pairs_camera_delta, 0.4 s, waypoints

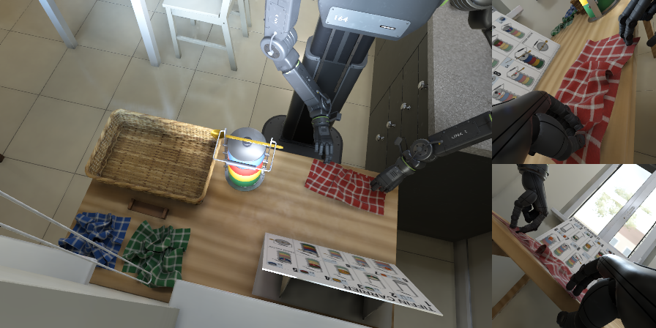R 288 -20 1205, 0 92 39, 6 39 -92, 28, tips 12 19 105, 20 60 105, 6 61 105, -8 33 56, -18 33 50. L 453 73 1153, -6 43 90, 82 -49 29, 0, tips 13 -36 103, 19 -47 105, 5 -48 104, -8 -36 47, -18 -35 43. Base. Camera 1069, 4 -42 -91

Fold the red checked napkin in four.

R: position x=+1 y=-3 z=-1 rotation rx=+0.1 ry=+0.0 rz=+0.0 grip=-9 thumb thumb_x=+1 thumb_y=+5 thumb_z=-1 index index_x=+0 index_y=-4 index_z=+0 middle middle_x=-1 middle_y=-5 middle_z=+0 ring ring_x=+0 ring_y=+0 ring_z=-1 little little_x=+0 little_y=+1 little_z=+0 | L: position x=+0 y=+0 z=+0 thumb thumb_x=+0 thumb_y=-5 thumb_z=-2 index index_x=-1 index_y=+5 index_z=-2 middle middle_x=+0 middle_y=+3 middle_z=-1 ring ring_x=+0 ring_y=+1 ring_z=+0 little little_x=+0 little_y=+0 little_z=+0 | base forward=+0 left=+0 turn_left=+0.0
